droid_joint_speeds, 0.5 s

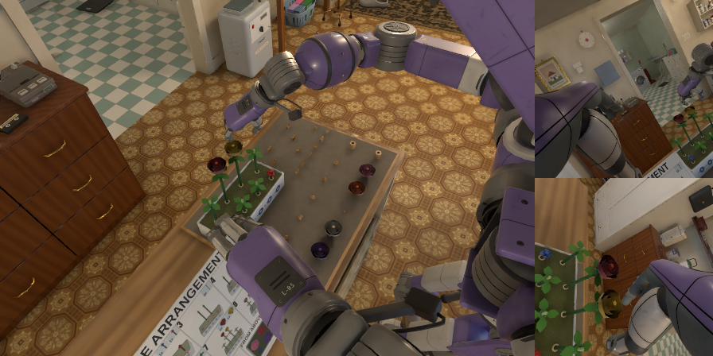R joints 103 23 -80 84 57 -66 10, 618 -21 274, 25 -27 -93, 68 73 -3, 32, tips 15 14 125, 15 78 126, 7 44 74, -10 40 66. L joints 104 116 -51 124 125 -52 -6, 343 350 502, 40 -27 -88, -83 29 -47, 96, tips 15 12 123, 21 -106 124, 4 -106 125, -13 -107 122. Torso joints 486. Base. Camera 223 503 909, 33 -52 -78, -88 -46 -7

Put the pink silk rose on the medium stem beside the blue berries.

[-0.03, 0.59, 0.06, 0.74, 0.32, 0.12, -0.38, 0.50, 0.000, -0.021, 0.000, 0.000, 0.023, 0.000, 0.000, 0.000, 0.000, 0.000, 0.000, 0.000, 0.00, 0.00, 0.00, 0.00, 0.00, 0.00, 0.00, 0.00, 0.000, 0.000, 0.000, 0.000, 0.000, 0.000, 0.000, 0.000, 0.000, 0.000, 0.000, 0.000, 0.000, 0.000, 0.000, 0.000]
